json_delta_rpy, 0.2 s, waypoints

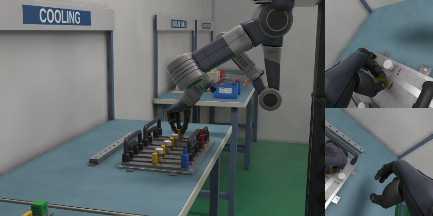R 393 -181 197, 0 0 -100, 100 0 0, 34, tips 15 23 125, 24 71 125, 6 72 125, -10 40 66, -21 39 59. L 421 -47 53, 1 0 -100, -86 50 -1, 8, tips 15 -34 124, 24 -53 125, 6 -60 125, -10 -42 58, -21 -41 52. Base. Camera 37 1579 440, 27 -95 -18, -96 -27 0

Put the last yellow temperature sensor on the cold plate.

{"right": {"position": {"x": -0.1, "y": 0.1, "z": 0.1}, "rotation": {"roll": -0.3, "pitch": 0.2, "yaw": 0.6}, "grip": 0.36, "thumb": {"thumb_x": 0.1, "thumb_y": 0.1, "thumb_z": 0.0}, "index": {"index_x": 0.2, "index_y": 0.5, "index_z": -0.7}, "middle": {"middle_x": -0.1, "middle_y": -0.8, "middle_z": -0.1}, "ring": {"ring_x": 0.0, "ring_y": 0.0, "ring_z": 0.2}, "little": {"little_x": 0.3, "little_y": 0.0, "little_z": 0.0}}, "left": {"position": {"x": 0.5, "y": 0.0, "z": 0.5}, "rotation": {"roll": 0.3, "pitch": 0.5, "yaw": 0.0}, "grip": 0.00, "thumb": {"thumb_x": 0.0, "thumb_y": -3.6, "thumb_z": -1.1}, "index": {"index_x": -1.2, "index_y": 1.3, "index_z": -1.3}, "middle": {"middle_x": -0.1, "middle_y": 3.3, "middle_z": -1.3}, "ring": {"ring_x": -0.1, "ring_y": -0.1, "ring_z": 0.1}, "little": {"little_x": -0.1, "little_y": -0.3, "little_z": -0.2}}, "base": {"forward": -0.1, "left": 0.0, "turn_left": -0.1}}
